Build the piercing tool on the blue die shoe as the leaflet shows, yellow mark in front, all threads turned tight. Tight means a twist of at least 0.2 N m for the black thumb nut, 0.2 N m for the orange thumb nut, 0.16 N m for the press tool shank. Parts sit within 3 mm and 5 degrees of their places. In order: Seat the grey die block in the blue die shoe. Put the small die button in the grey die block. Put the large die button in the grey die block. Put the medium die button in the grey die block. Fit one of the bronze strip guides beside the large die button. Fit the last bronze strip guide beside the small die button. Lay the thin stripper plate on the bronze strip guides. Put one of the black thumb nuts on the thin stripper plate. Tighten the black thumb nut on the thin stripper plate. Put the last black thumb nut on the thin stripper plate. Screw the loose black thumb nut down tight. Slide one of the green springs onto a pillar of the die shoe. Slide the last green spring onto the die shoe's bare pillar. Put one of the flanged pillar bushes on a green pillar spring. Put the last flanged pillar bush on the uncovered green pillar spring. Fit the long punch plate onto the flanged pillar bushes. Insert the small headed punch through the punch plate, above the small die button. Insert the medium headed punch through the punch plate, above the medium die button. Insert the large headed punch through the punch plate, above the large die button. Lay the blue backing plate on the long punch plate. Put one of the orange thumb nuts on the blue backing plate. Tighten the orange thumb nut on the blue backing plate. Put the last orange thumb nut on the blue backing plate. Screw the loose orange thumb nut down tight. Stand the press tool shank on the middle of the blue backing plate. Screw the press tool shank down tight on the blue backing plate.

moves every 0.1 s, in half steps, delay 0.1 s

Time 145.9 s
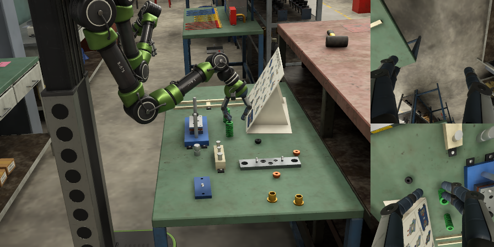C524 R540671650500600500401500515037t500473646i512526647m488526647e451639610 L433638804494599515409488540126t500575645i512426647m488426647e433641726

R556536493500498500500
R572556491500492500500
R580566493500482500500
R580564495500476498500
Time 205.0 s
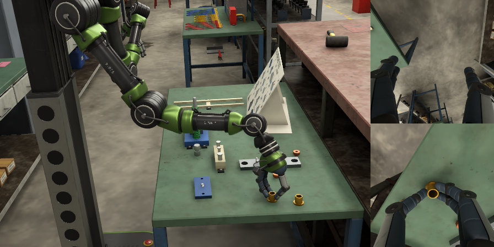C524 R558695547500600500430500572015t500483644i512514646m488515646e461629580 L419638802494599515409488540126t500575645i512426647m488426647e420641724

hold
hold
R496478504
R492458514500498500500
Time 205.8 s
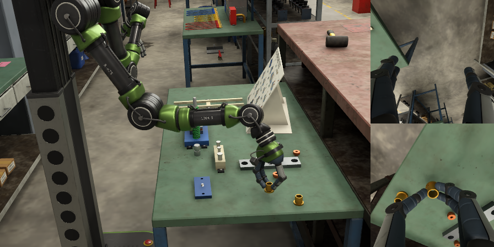C524 R555687554500600500428500570014t500483644i512514646m488515646e457632583 L419638802494599515409488540126t500575645i512426647m488426647e419641724

R447460637502490502500
R449462639502492502500
R449464639502494502500
R449464639
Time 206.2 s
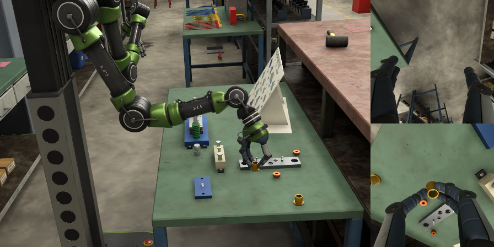C524 R546680576500600500424500565014t500483644i512514646m488515646e448637591 L419638802494599515409488540126t500575645i512426647m488426647e420641724

R447466641502496502500
R449464641
R447466639
R449464639502498502500
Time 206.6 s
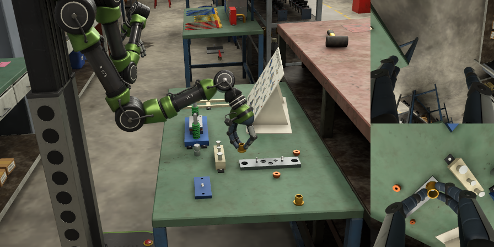C524 R538674600499600501423499563014t500483644i512514646m488515646e442639597 L419638802494599515409488540126t500575645i512426647m488426647e420641724

R447466639
R447466639
R447466639502498502500
R447466639
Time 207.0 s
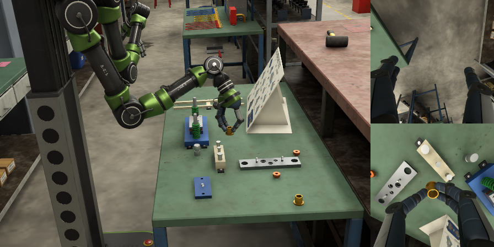C524 R529668624499600501422498563014t500483644i512514646m488515646e440639604 L419638802494599515409488540126t500575645i512426647m488426647e420641724

R445468639502496502500
R443468637502496502500
R443470637504494502500
R443470637504494502500
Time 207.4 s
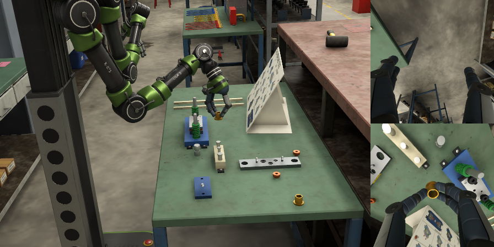C524 R520663648498600501421498561014t500483644i512514646m488515646e441637612 L419638802494599515409488540126t500575645i512426647m488426647e420641724

R441472637502490502500
R441472637502488500500
R439474637502486500500
R439478637502484500500
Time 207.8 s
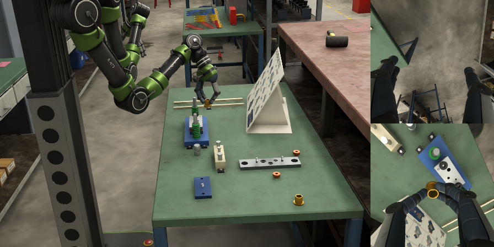C524 R511658672498600502418497557014t500483644i512514646m488515646e442634623 L419638802494599515409488540126t500575645i512426647m488426647e420641724

R443486631502482502500
R449494619504480502500
R463510588504484500500
R477522554502488500500
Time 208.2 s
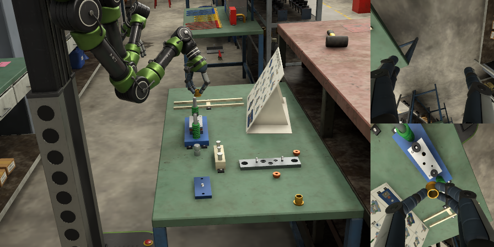C524 R502656695497600502413496548014t500483644i512514646m488515646e441628635 L419638802494599515409488540126t500575645i512426647m488426647e420641724

R488520524
hold
R498502500
R498500498502500500500
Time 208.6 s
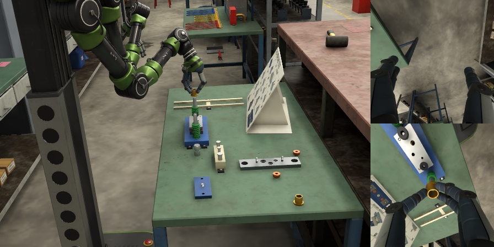C524 R499659702497600503410496544014t500483644i512514646m488515646e440627638 L419638802494599515409488540126t500575645i512426647m488426647e420641724

hold
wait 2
R498500498
R498504498
R498510498500500498500
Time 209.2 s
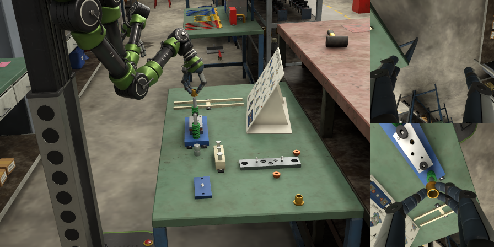C524 R499659702497600504410496544014t500483644i512514646m488515646e440627638 L419638802494599515409488540126t500575645i512426647m488426647e420641724

R498512498
R498512498
R498512498
R498510498
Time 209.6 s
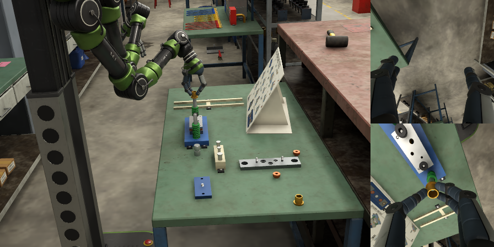C524 R499662702497600503410496544014t500483644i512514646m488515646e440628637 L419638802494599515409488540126t500575645i512426647m488426647e420641724

R498506498
hold
hold
hold
R498518498
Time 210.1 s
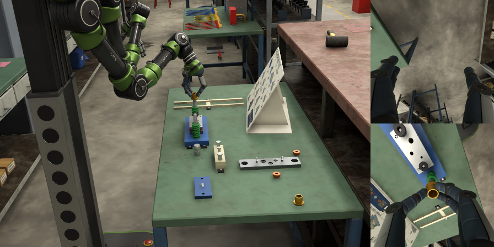C524 R499663702498600503410496544014t500483644i512514646m488515646e440628637 L419638802494599515409488540126t500575645i512426647m488426647e420641724

R498538498
R498546498
R498540498t500510497i500492497m500490496
R498530498
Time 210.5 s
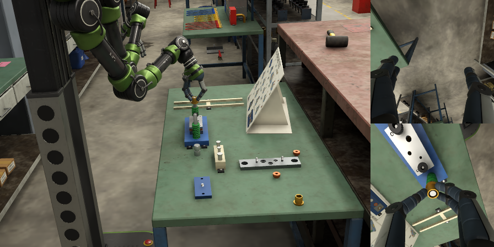C524 R499668702497600503410496544014t500483644i512514646m488515646e439628636 L419638802494599515409488540126t500575645i512426647m488426647e420641724

R498522498
R498514498
hold
hold
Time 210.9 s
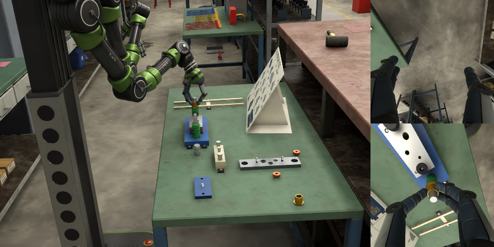C524 R499673702497600503410496544014t500483645i512514646m488515646e439629636 L419638802494599515409488540126t500575645i512426647m488426647e420641724

hold
Rt500505498i500496498m500495498
Rt500499500i500500501m500499500
Rt500498500i500501500m500501500
Rt500497500i500503500m500503500
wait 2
Rt500501500i500502500m500502500
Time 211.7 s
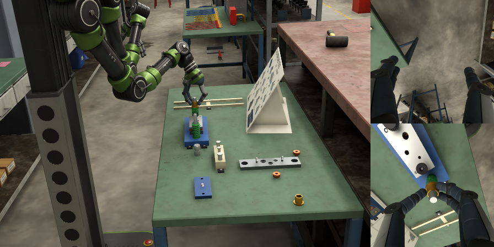C524 R499673702498600503410496544021t500480645i512517646m488518646e439629635 L419638802494599515409488540126t500575645i512426647m488426647e420641724

Rt500500501i500503500m500502500
hold
Rt500499500
Rt500499500
hold
R498494498
R498476498
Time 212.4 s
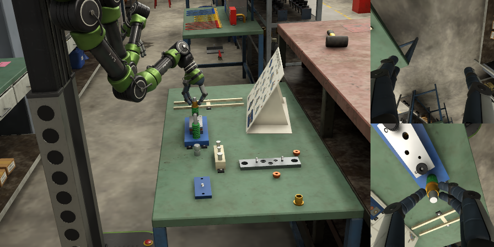C524 R499673702498600503410496544024t500479645i512520646m488520646e439629635 L419638802494599515409488540126t500575645i512426647m488426647e420641724

R498454496
R504436494
R514430484t500495500i500505500m500505500
R542442460
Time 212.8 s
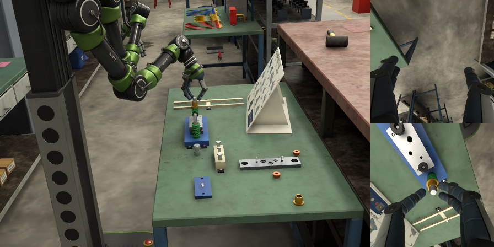C524 R499667702498600504410496544024t500479645i512520646m488520646e439629636 L419638802494599515409488540126t500575645i512426647m488426647e420641724

R571460433498502498500
R593488411498508498500
R603510399496516498500
R605530395496522498500
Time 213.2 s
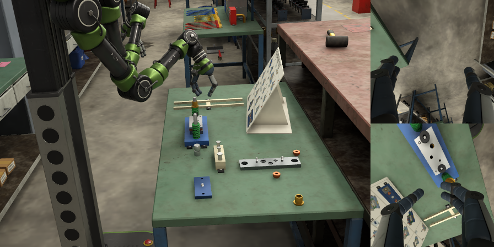C524 R510660693498600503411497545033t500474645i512525646m488525646e444628634 L419638802494599515409488540126t500575645i512426647m488426647e420641724

R605538397496522498500
R601536401
R593528407498504496500
R573522423498496496500
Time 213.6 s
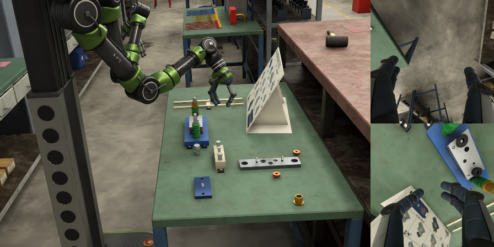C524 R530666674499600501417498555034t500474645i512525646m488525646e451628628 L419638802494599515409488540126t500575645i512426647m488426647e420641724

R551516443498494496500
R528510466
hold
hold
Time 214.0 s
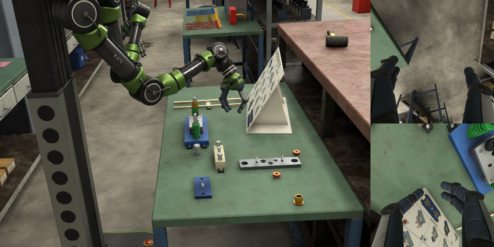C524 R539669665500600500415500553034t500474645i512525646m488525646e455627624 L419638802494599515409488540126t500575645i512426647m488426647e419641724

hold
hold
hold
B504500500
B514500500
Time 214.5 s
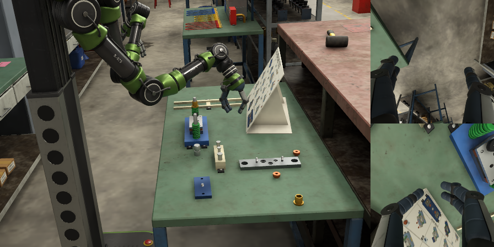C524 R539669665500600500415500553034t500474645i512525646m488525646e455628624 L419638802494599515409488540126t500575645i512426647m488426647e420641724

B525501499
B530501499
B526501499
B514501500
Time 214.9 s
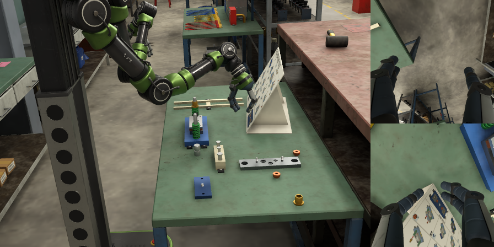C524 R548669664501600500415501553034t500474645i512525646m488525646e464627624 L428638802494599515409489540126t500575645i512426647m488426647e429641724

hold
hold
hold
hold
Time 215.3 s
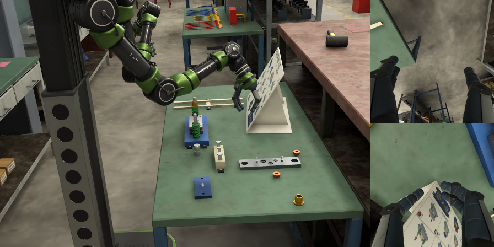C524 R551668665501600500415501553034t500474645i512525646m488525646e467628624 L431638803494599515409489540126t500575645i512426647m488426647e432641725

hold
hold
hold
hold
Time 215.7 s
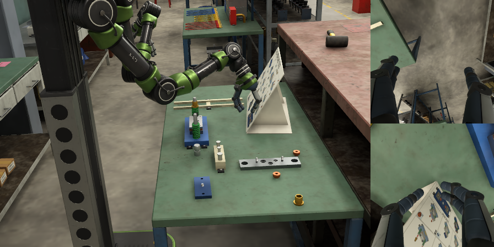C524 R552669665500600500415500553034t500474645i512525646m488525646e467627624 L433638803494599515409488540126t500575645i512426647m488426647e432641725

hold
hold
hold
hold
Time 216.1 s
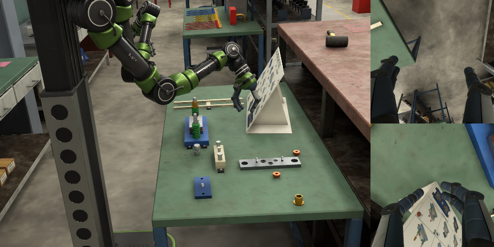C524 R551669665501600500415501553034t500474645i512525646m488525646e467628624 L431638802494599515409488540126t500575645i512426647m488426647e432641725

R506498474500502500500
R509496448500506500500
R515500410500508500500
R523506384500512500500
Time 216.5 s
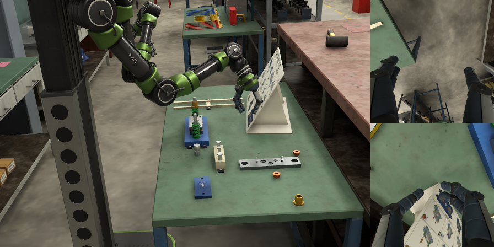C524 R553669660500600500416500555034t500474645i512525646m488525646e467628622 L432638803494599515409488540126t500575645i512426647m488426647e432641725

R526514364500512500500
R530518354500512500500
R530520350500512500500
R530520348500510500500
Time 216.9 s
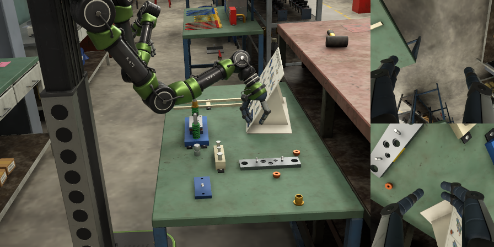C524 R558671637500600500420500560034t500474645i512525646m488525646e467631613 L432638802494599515409488540126t500575645i512426647m488426647e432641725

R526520350500510500500
R526520348500508500500
R528518348500508498500
R528518348498506498500
